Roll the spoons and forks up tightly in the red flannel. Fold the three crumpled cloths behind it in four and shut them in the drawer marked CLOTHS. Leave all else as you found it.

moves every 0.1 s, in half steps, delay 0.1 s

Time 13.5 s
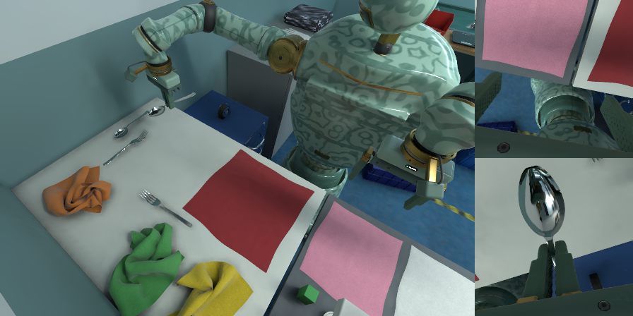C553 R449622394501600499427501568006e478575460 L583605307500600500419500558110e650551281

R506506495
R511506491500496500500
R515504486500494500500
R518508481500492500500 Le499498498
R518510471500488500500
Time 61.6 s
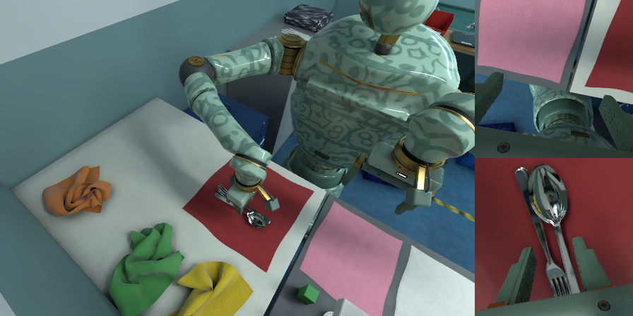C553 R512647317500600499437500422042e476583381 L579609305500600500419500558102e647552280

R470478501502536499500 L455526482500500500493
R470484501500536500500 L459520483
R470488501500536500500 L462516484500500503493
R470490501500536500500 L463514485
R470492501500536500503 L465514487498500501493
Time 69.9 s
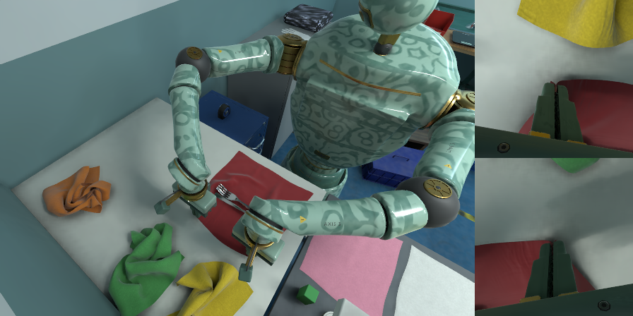C553 R479651312497600494419501559002e474577385 L517651285496600494419500558002e590587293

R515462519486500508500 L516462521487500510500
R516466523485500509500 L518466524486500508500
R518470527486500511500 L520470525485500509500
R520474530484500512500 L521474527483500511500
R523478530484500512500 L523478530483500513500
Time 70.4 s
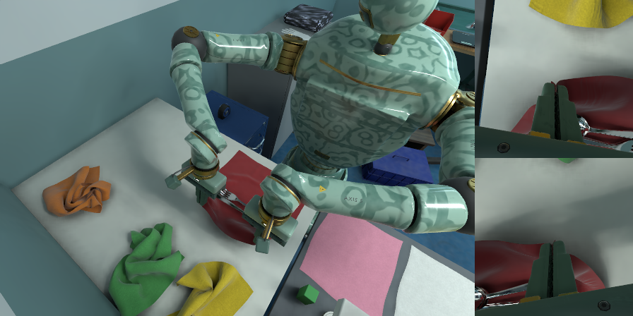C553 R482642317487597481419501558002e471570396 L521642290487597481419500558002e598578287

R523482530483500513500 L523482533483500513500
R525488532483500513500 L525488532483500513500
R524496534483500513500 L526494533481500512500
R524502534483500513500 L526502533481500512500
R525506532483500513500 L523506533483500511500
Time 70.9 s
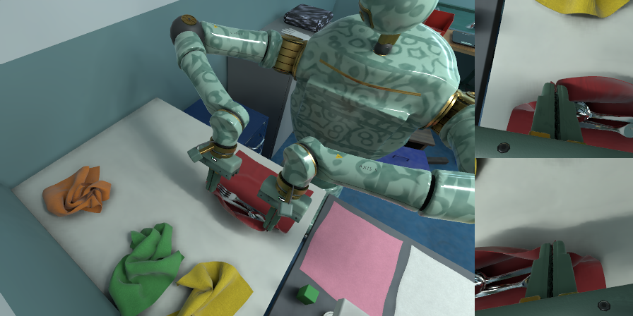C553 R488638325476591466419501558002e469568407 L527638298475591466419500558002e602570286

R521510527485500509500 L521510527485500509500
R517512522488500507500 L517512522489500509500
R513510517491500507500 L513510517492500506500
R510506510494500505500 L510508513492500503500
R505504506497500502500
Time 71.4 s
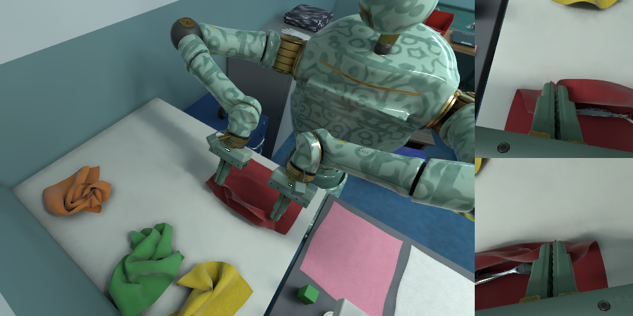C553 R493641332468583454419501558002e468572412 L531640305467583455419500558002e601568287

hold
hold
hold
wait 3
R501500502
hold
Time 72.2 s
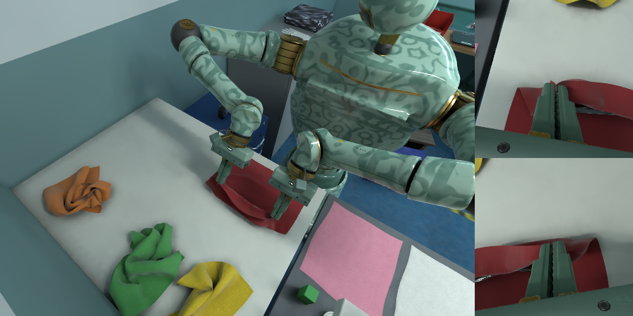C553 R494641333467582453419501558002e467573412 L532641306467582453419500558002e600568288

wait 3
R501502507497500502500 L506502505497500502500
R503508513495500504500 L512508509495500504500
R506512518492500506500 L514512512492500506500
R510516520491500507500 L517516515492500506500
R513520520492500506500 L518520517492500506500
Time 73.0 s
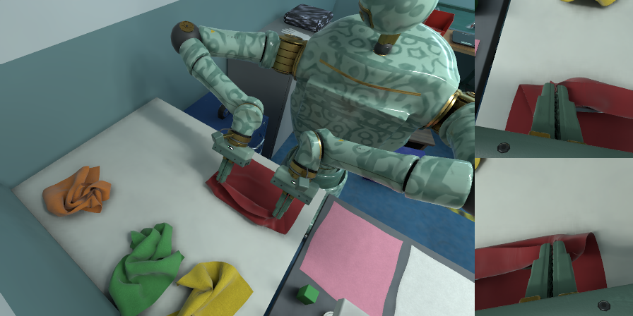C553 R494643335465579450419501558002e467575413 L534643307465580451419500558002e599568288

R512522519494500505500 L515522516492500506500
R509520515495500504500 L511522514
R508518514495500504500 L509518511497500502500
R506516508 L507514509
R504512505 L505510506497500500500
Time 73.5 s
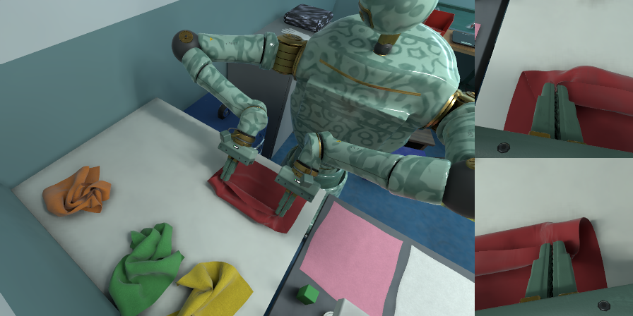C553 R497648339462575446419501558002e466581414 L537648311461575446419500558002e595570291

L502506503
R501500502
hold
hold
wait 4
R501504502 L501504502
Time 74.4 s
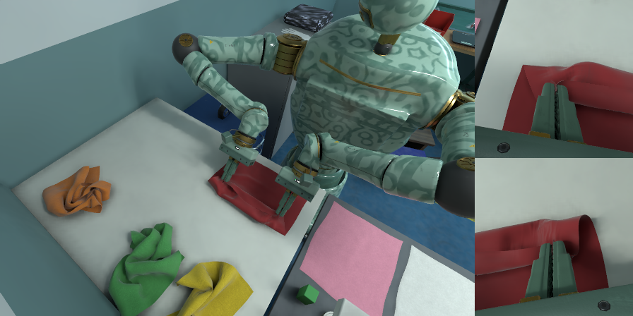C553 R497650340462574445419501558002e466582413 L537650312461575446419500558002e594571291

R502510503 L501510502
R502512503502500499500 L500514500503500500500
R501512502 L502512499
R501508502502500499500 L503508500502500499500
L501502502
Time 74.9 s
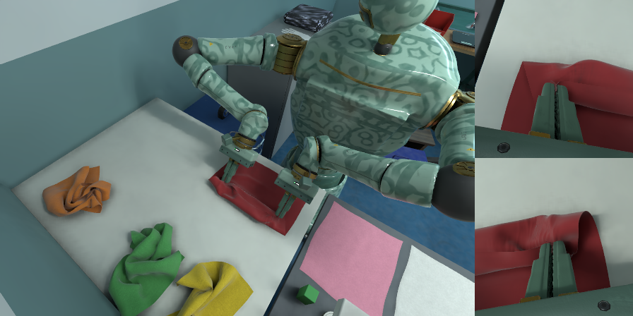C553 R497653340462575446419501558002e466584413 L538653311462575447419500558002e594573291

hold
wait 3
R502498499
R500498497
hold
R500500500
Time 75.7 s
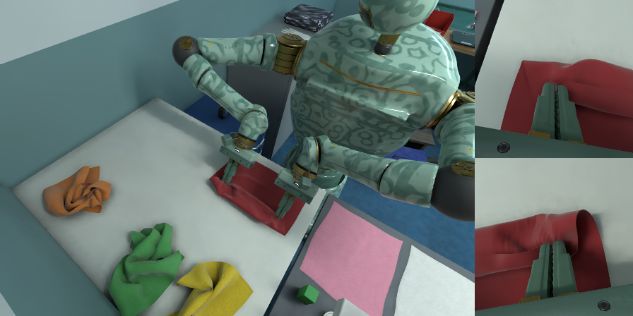C553 R497653340462575446419501558002e466584413 L537653312462576447419500558002e594573291

hold
hold
hold
R500500503500500500510 L503500500500500500510
R498500504500500500519 L506500498500500500519
R494498505 L509498495
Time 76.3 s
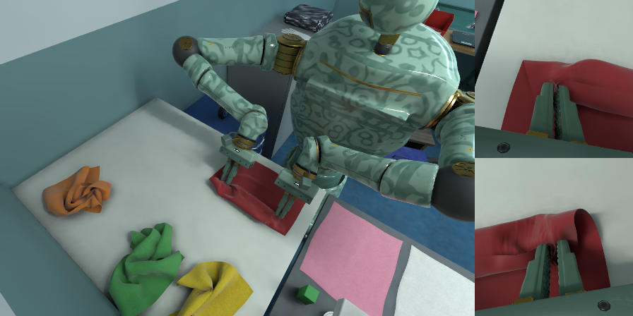C553 R497653340462575446419501558021e466584413 L538653312462576447419500558019e594573291

R491496507502500499513 L511496494500500500513
R489490511505500496500 L514490492503500498500
R488482517508500494505 L517482492509500493505
R489468519517500489500 L519468495517500487500
R493456521527500482506 L520456500524500482506
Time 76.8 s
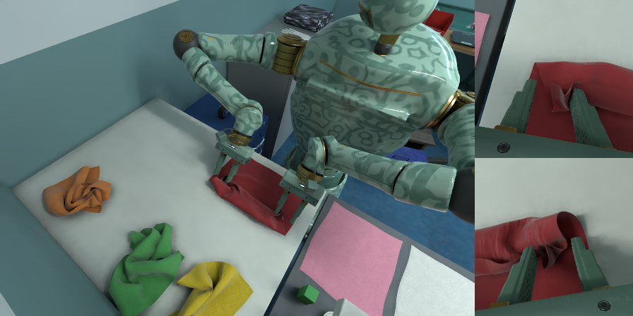C553 R494651343465579450419501558039e466582419 L541650310465579450419500558039e598572288

R494450522530500480500 L522450503530498480500
R496450524528500478503 L524450504530498480503
R497456522527500479500 L521456504527500482500
R499464518522500483500 L518464504523500484500
R500472513519500488500 L515472503517500487500
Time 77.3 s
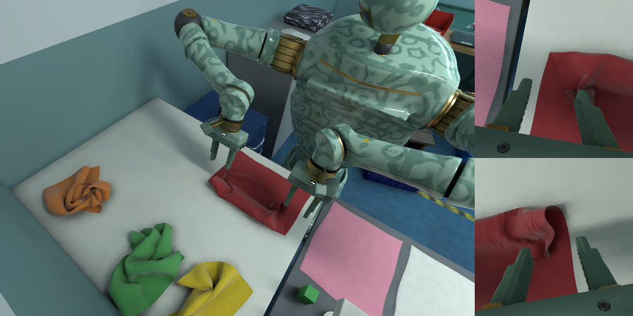C553 R493638349481594471419501558048e467571426 L547638310479594472419500558048e610563283

R500480510514500492500 L511480504513500490500
R501488507
R500496503502500499503 L503496500502500499503
hold
hold
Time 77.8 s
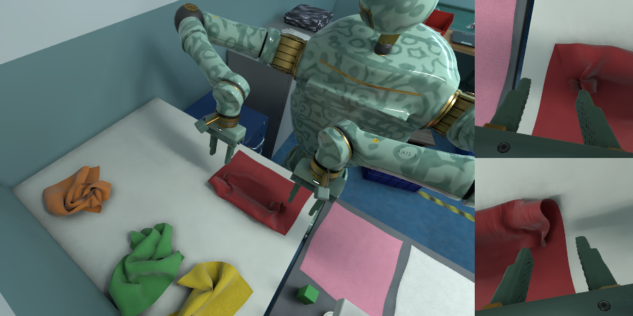C553 R492635351485596478419501558051e468568427 L549635311485597479419500558051e613562282

hold
hold
R505498496502492499500 L503496500502500499500
R507498489505484496505 L506494498
R508498484506474495500e501492484 L511490494503500498500
R510500480508466497503 L514490495505500496500
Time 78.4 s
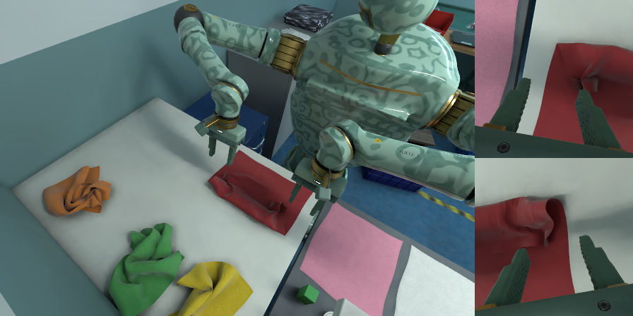C553 R493635349489597479414501552056e468568425 L549634310486597480419500558051e614561282

R513498477508464497500 L516488495505500496500
R513498477508464497503 L518490494505500496500
R513498477506464498500 L519490495505500496500
R514498476506464498500 L518490497505500496500
R516500478507464499500 L518490497505500496500
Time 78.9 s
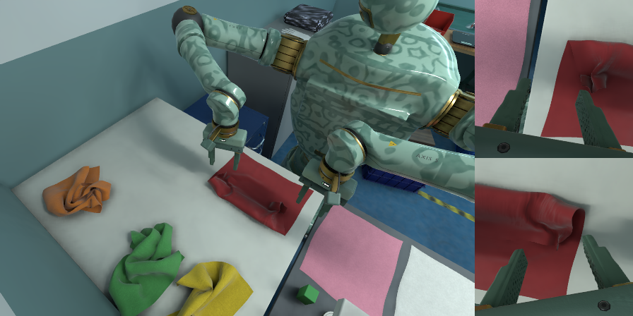C553 R496635343497599484402501521062e468567418 L554631309489598484419500558051e619560281

R516498478507462499505 L519490495505500496500
R517498477507462499500 L521490494505500496500
R516498475506464501500 L521490494505500496500
R516500475506464501500 L522490496505500496500
R517500477506464501503 L522490496506500495500
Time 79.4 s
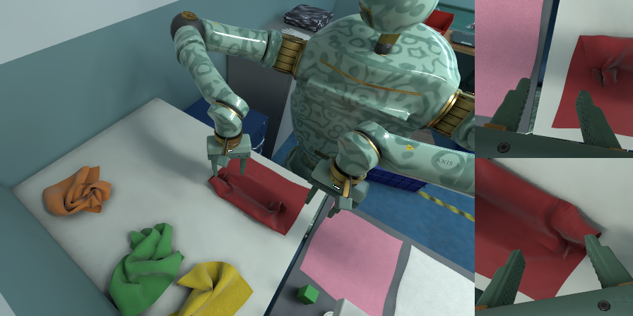C553 R501635336502600490401501486067e469567408 L559629307492599489419500558051e624559279

R518498478504464502500 L522492496506500495500
R517498477504464502500 L524492494505500496500
R519500475504462502500 L525492496505500496500
R519502475502462503500 L525492496505500496500
R522504476501464502500 L525492496505500496500
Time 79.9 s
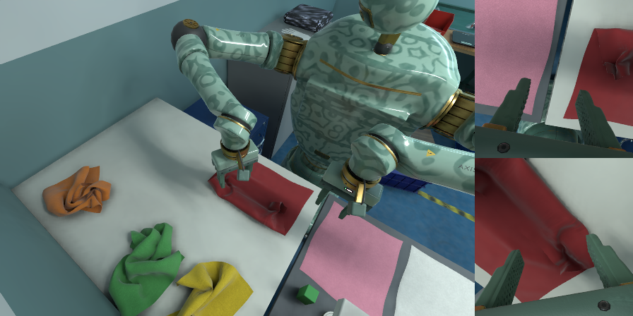C553 R505635330503600496411500454070e471568398 L565627306495600494419500558051e630559278

R522508476501464502500 L528492496505500496500
R522512476502462503500 L529494495505500496500
R522518476502462503500 L529494495505498496500
R522530476502464503500 L528494496505500496500
R520544477501470502500 L524494499505500496500
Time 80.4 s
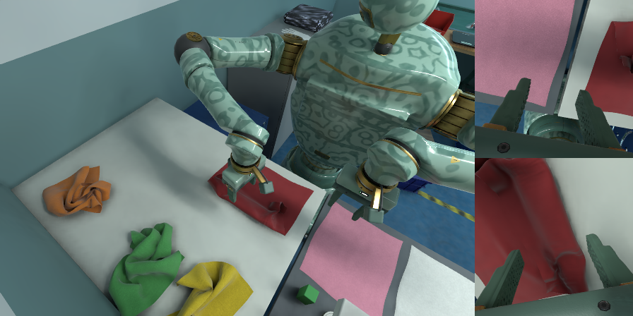C553 R511639323501600499432500426070e474571387 L572625305498600498418499558051e638559277

R513560487501482502500e508534474 L516496501
R505568496e502536486
R500558500498498501500
R501540502 L500498500
R501520502
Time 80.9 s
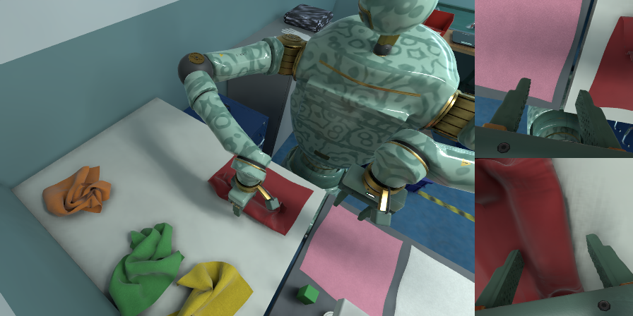C553 R513654320500600500442500419070e476580381 L575625304499600500419500558051e641559277

hold
hold
hold
R501500502500500500496
hold
R501502502500500500496
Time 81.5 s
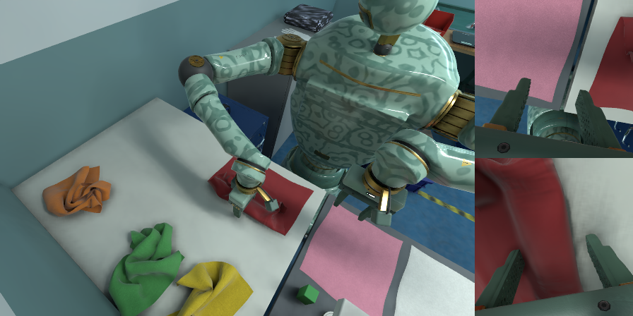C553 R514656321500600500442500419066e476582381 L575625304499600500419500558051e641559277

R501500502
R501498502500500500496
hold
R501498502500500500497
hold
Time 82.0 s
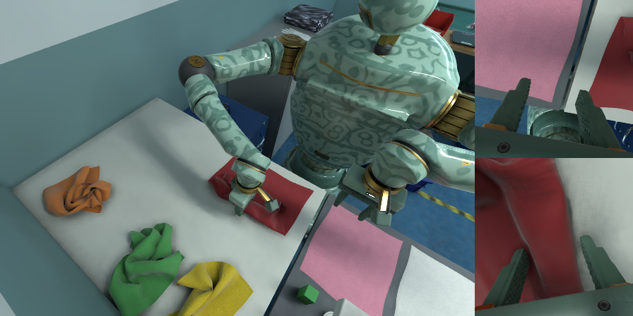C553 R514656321500600500442500419058e476582381 L575625304499600500419500558051e641559277

R500500500
hold
hold
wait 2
R501498502500500500496
hold
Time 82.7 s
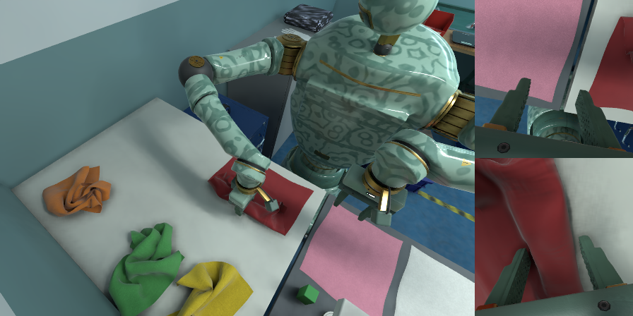C553 R514656321500600500442500419055e476582381 L575625304499600500419500558051e641559277

R500498500500500500496
hold
hold
R501500502500500500496
hold
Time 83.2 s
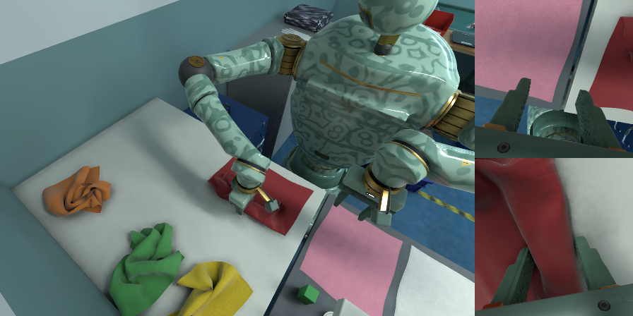C553 R514656321501600500442500419043e476582381 L575625304499600500419500558051e641559277

R501500502500500500496
hold
hold
hold
R500498500500500500496
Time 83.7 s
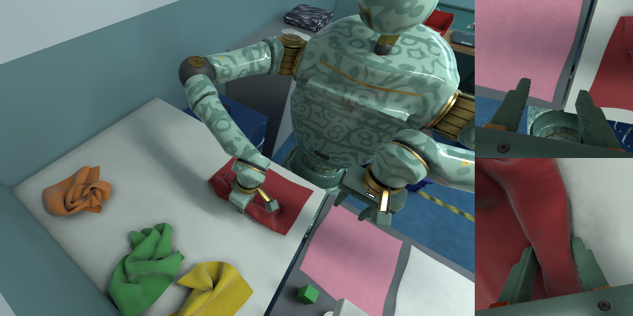C553 R514656321501600500442500419039e476582381 L575625304499600500419500558051e641559277

hold
R501498502498500501496
hold
hold
hold
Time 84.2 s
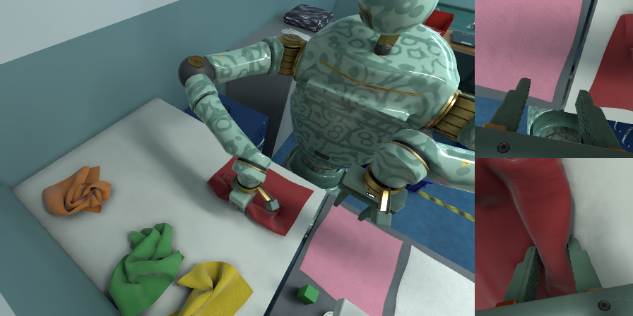C553 R514656321500600499442500419031e476582381 L575625304499600500419500558051e641559277

R500500500500500500496
hold
R500498500500500500496
hold
hold
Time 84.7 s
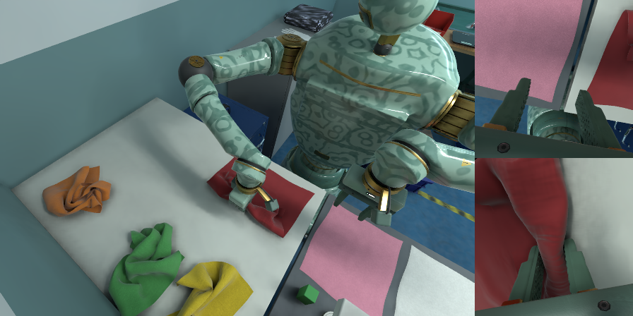C553 R514656321500600500442500419024e476582381 L575625304499600500419500558051e641559277

hold
R501500502500500500496
hold
R501500502500500500496
hold
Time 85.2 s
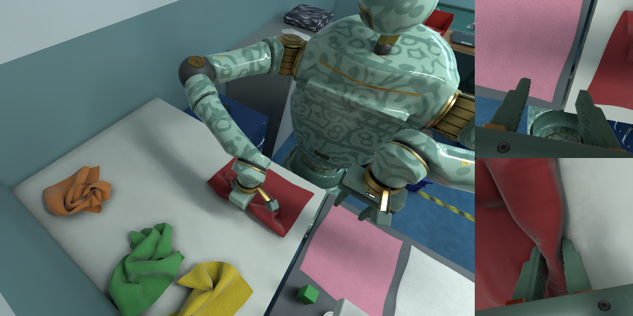C553 R514656321500600500442500419016e476582381 L575625304499600500419500558051e641559277

R500498500500500500496
hold
R501498502499502498497
R501500502
R500500500500500500497
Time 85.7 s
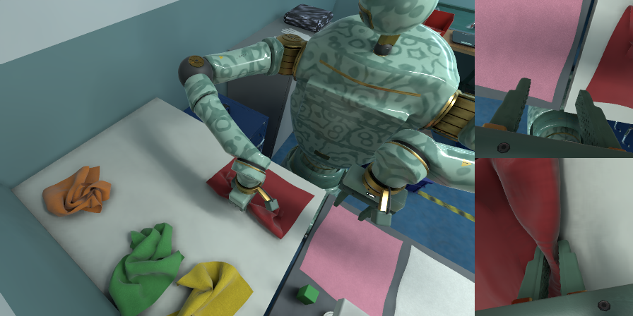C553 R514656321501600499441500419012e476582381 L575625304499600500419500558051e641559277

hold
hold
R501500502
hold
hold
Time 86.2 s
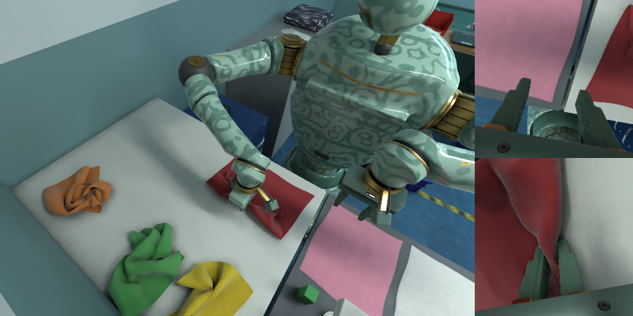C553 R514656321501600499441500419012e476582381 L575625304499600500419500558051e641559277

hold
R500492500498500501500
R499484498495500504500
R496474495491500507500
R496468495487500510497
R496468495480500513500
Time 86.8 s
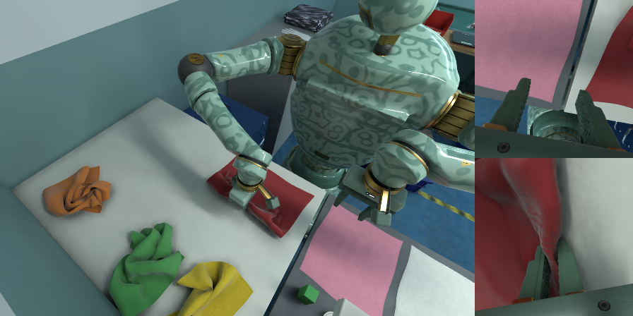C553 R513654320498600496441496419011e476580382 L575625304499600500419500558051e641559277

R495470494475500517500
R496476495476500518497
R498482497479500516500
R499488498484500512500
R500492500489500509500
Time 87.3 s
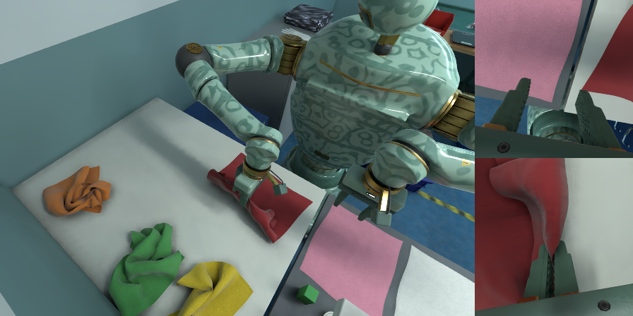C553 R512647319484596477444472422004e475576385 L575625304499600500419500558051e641559277

hold
R500498500498500501506
hold
hold
hold
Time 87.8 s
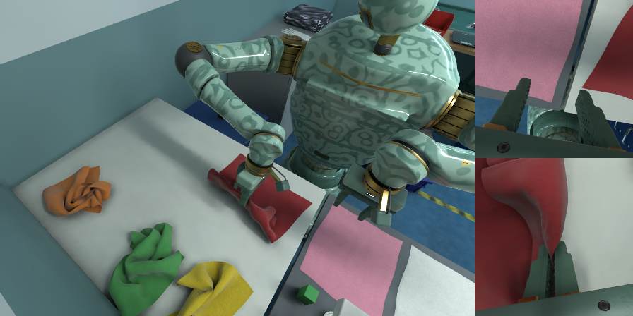C553 R512646318481594472445466424005e474576386 L575625304499600500419500558051e641559277

hold
hold
hold
hold
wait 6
L496500498498506504503
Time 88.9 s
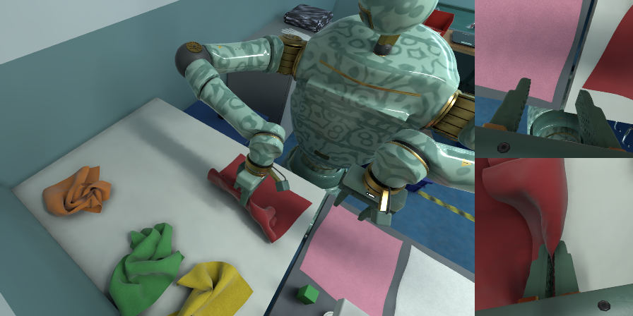C553 R512646318481594472445466424005e474576386 L575625304499600500419500558051e641559277

L491500495496512511508
L484500492492520519500
L480500490491526525506
L480502490492528526500
L481504489494528528506
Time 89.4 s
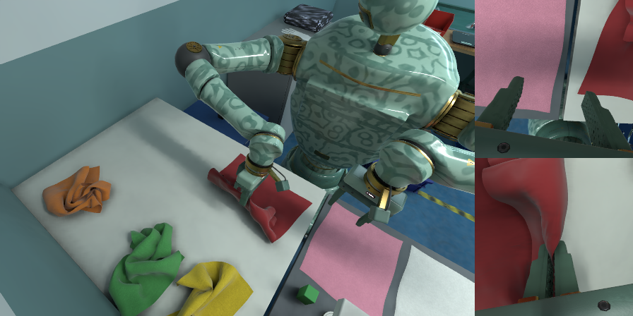C553 R512646319481594472445466424005e474576386 L571625303487599496428493569065e644563276

L479504489496526528500
L480502490496528528504
L480504490497528525500
L481504492497528525505
L480504490500528526500
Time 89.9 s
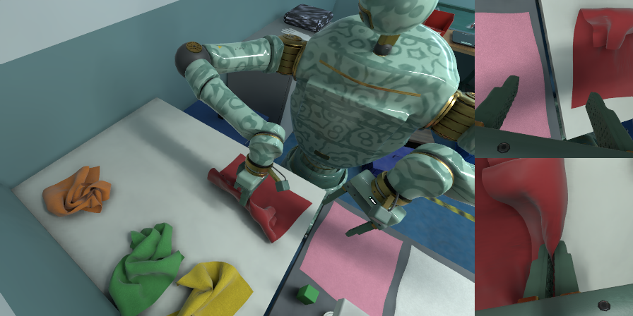C553 R512646319481594472445466424005e474576386 L566626299463593498451482585075e653574274

L481504492501528527504
L483506491501528527500
L483506491502530526503
L481506492502530526500
L482506493504530525504
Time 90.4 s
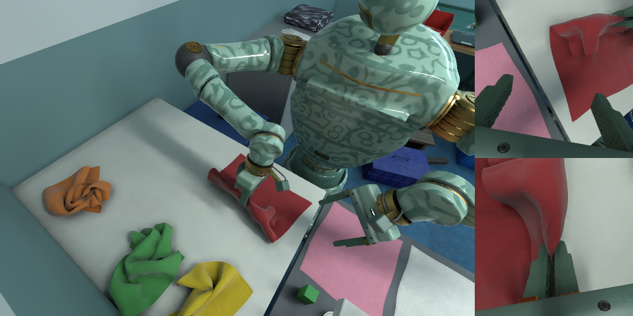C553 R512646319481594472445466424005e474576386 L561628297444582511480473594087e662586274

R501498502 L482508493504530525500
L481508492504530525503
L482510493506530524500
L482510493506530524503
L484510492506532524500
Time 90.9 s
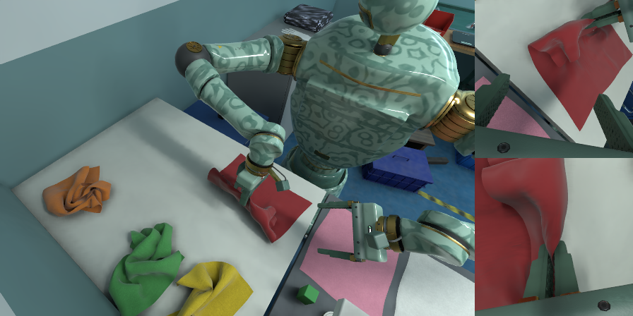C553 R512646319481594472445466424005e474576386 L556631295433568532513468594094e664596276

L485512494507532522500
L486510495506528521500
L488508497505522516503
L490506497504516512500
L494506499502512509500
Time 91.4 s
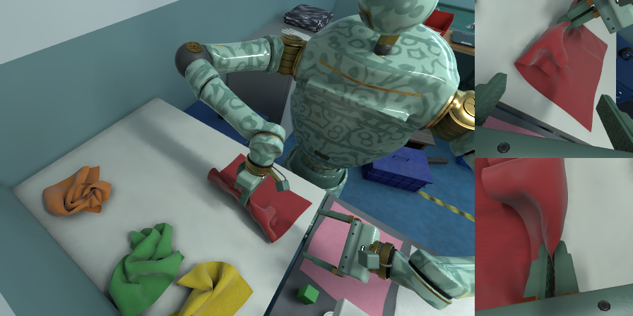C553 R512646319481594472445466424005e474576386 L552634293434553553543468585100e659606277

L497502500501506504500
hold
hold
hold
hold
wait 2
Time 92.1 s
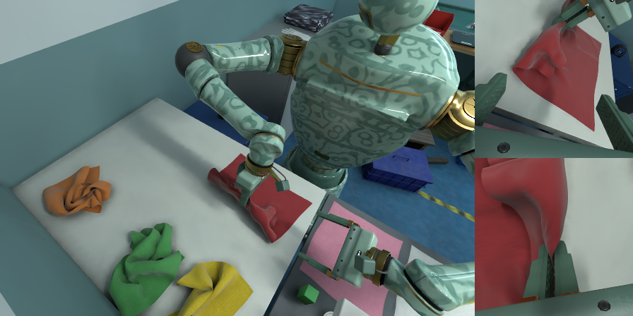C553 R512646319481594472445466424005e474576386 L551634293435549557549469582100e657609277

hold
hold
hold
hold
hold
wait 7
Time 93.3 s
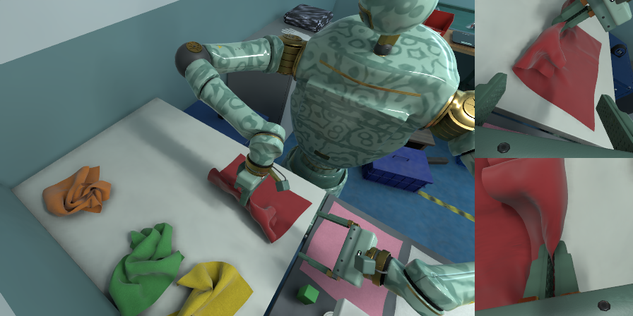C553 R512646319481594472445466424005e474576386 L551634293435549557549469582100e657609277

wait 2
R501508502511500491500
R502516503522500483500
R504520505527500479500
R504520505527500479500
R502510503517500487500
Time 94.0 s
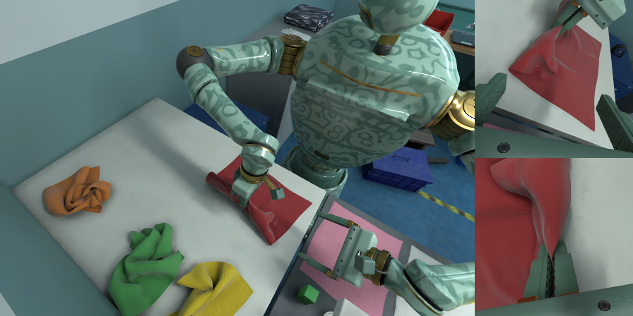C553 R512650319492599487442485420005e475577384 L551634293435549557548469582100e657609277

R501502502
hold
hold
hold
R500498500500500500510
R501498502500500500509
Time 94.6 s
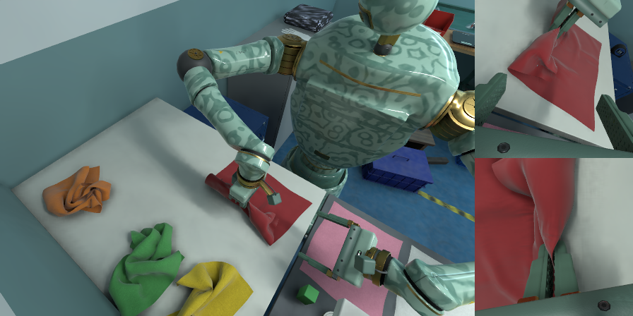C553 R513651319496600492442491419005e476578383 L551634293435549557549469582100e657608277

hold
hold
hold
hold
hold
